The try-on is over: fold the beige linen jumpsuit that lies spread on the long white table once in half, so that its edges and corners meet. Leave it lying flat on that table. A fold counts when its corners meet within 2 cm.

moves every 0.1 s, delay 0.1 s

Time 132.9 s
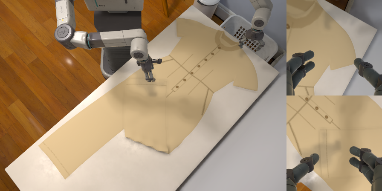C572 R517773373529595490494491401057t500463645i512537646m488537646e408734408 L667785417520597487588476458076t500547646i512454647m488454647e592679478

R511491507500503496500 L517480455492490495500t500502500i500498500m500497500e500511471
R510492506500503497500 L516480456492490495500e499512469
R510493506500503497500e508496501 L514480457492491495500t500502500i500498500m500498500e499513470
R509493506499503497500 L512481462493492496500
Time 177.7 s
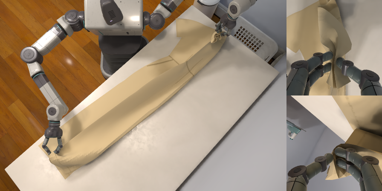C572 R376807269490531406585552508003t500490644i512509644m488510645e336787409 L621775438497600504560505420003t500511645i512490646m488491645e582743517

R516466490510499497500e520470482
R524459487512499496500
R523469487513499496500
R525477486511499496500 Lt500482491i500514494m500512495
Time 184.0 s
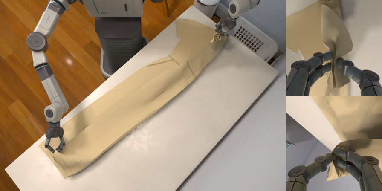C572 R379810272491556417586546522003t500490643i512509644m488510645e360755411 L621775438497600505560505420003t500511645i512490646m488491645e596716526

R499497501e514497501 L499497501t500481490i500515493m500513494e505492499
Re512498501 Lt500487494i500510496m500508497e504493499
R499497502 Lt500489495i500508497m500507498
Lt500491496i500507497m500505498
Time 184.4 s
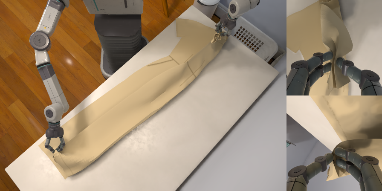C572 R379811272491556418586546522003t500490643i512509644m488510645e365753412 L621775438497600505560505420004t500511645i512490646m488491646e597712526

L499497501m500506498
hold
Lt500490496
hold
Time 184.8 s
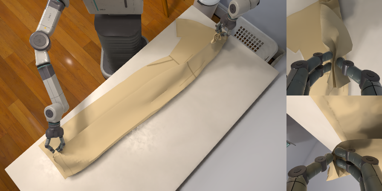C572 R379811272491556418586546522003t500490643i512509644m488510645e365753412 L621775437497600505560505420004t500512645i512489647m488491646e597712526

hold
hold
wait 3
R495499504501500501500 L487500513505503503500
R491501506503500502500 L474503524510506507500
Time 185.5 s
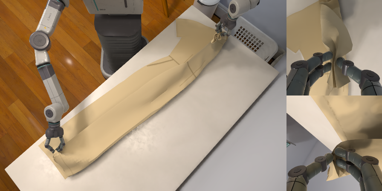C572 R379810272491556418586547522003t500490643i512509644m488510645e365753412 L620775438497600505559506420004t500512645i512489647m488491646e597712526

R489502507503500503500 L470505528512507508500
R490502507503500503500 L471507527512507509500t500488495i500509496m500508497
R490503507504500503500 L473509526512508509500t500486493i500511495m500509496
R490503507504500503500 L475511525512508509500t500484492i500512494m500511495
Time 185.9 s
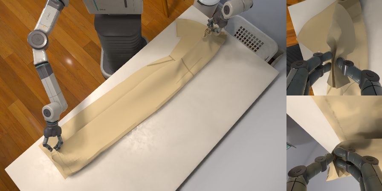C572 R374812275489560420584549525003t500490643i512509644m488510645e363751413 L608778450486596523549527417004t500511645i512489647m488491646e595709528

R490503507504500503500 L477513525510508507500t500482491i500514494m500512495
R488503507505500503500 L477516525508508507500t500484492i500513494m500511495e501501502
R488503507505499503500 L478519524506509506500t500483492i500514494m500512495
R489503508505499503500 L480521522506509506500t500481490i500515493m500514494
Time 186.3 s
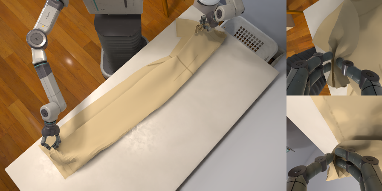C572 R370814277487564425582550528003t500490643i512509644m488510645e362750413 L598785460480590538535543417003t500511645i512490646m488491646e595708528

R489506508505500504500 L481523522506509506500t500480490i500516493
R489505507505500504500 L482523520505509506500
R489506507505499504500 L483523519501510504500
R488506508504498505500 L482523520497511502500
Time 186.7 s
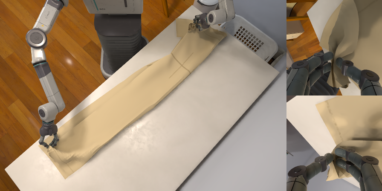C572 R366817280484569429579552533003t500490643i512509644m488510645e362748413 L591795469479585547520551416003t500511645i512491646m488491646e595708528

R488506509504498505500 L483522519494510501500e493501513
R488506509504498505500 L485520517494509502500e494503512
R493503506 L491513511496506501500
hold
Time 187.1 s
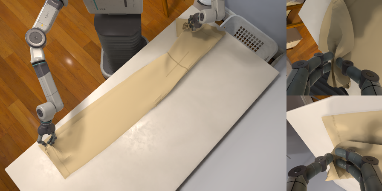C572 R361820283481572433574556538003t500490643i512509644m488510645e361748413 L584805476482588544506545411002t500511645i512491646m488491646e592708533

L499499500500501500500
Lt500485493i500511495m500510496
Lt500491496i500506497m500506498
R499498502
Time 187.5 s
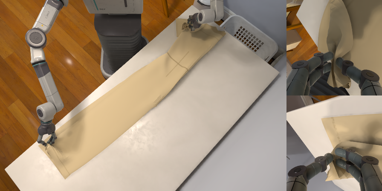C572 R361821283481572433574556539003t500490643i512509644m488510645e361748413 L584806476483588544505545411003t500511645i512491646m488491646e592708533

L500498502
L500498502
R499498502
hold
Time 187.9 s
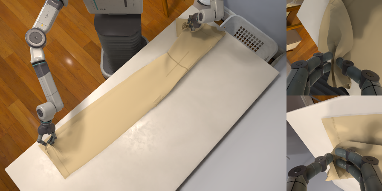C572 R361821283481572433574556539003t500490643i512509644m488510645e361748413 L584806477483588544505545411004t500511645i512490646m488491646e592708533

hold
hold
R500498501499500500500 L506487495500497499500
R502498501498500499500 L512475487500494497500
R503497500 L515471483500492497500
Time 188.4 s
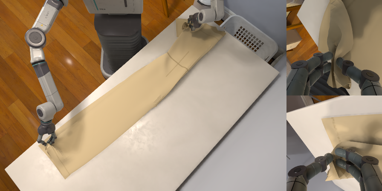C572 R361821283481572433574556538003t500490643i512509644m488510645e360748414 L585804476483588543507545411004t500511645i512490646m488491646e592707533

R503497500498501499500 L515471481500492497500
R504496500498501499500 L516471480500493497500e507504492
R504496500498501499500 L517471480499493497500e508505491
R504495499498500499500 L518471479498492496500e507503491
